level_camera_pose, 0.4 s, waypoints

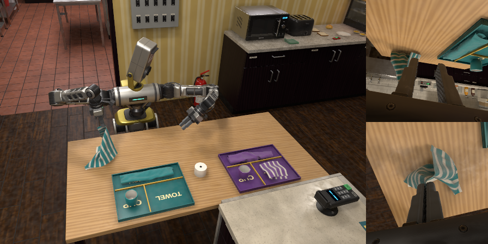R -407 956 1280, 13 99 -1, 26 -5 -96, 2. L 40 1010 1360, -70 64 -30, 35 -6 -93, 28. Base. Camera 1178, 2 58 81, 100 -4 0
R398739570513599499526495404002 L510752590430564470535494407028 B500500500

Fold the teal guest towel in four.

R410725570518598498527493404003 L502752589420551469534497406028
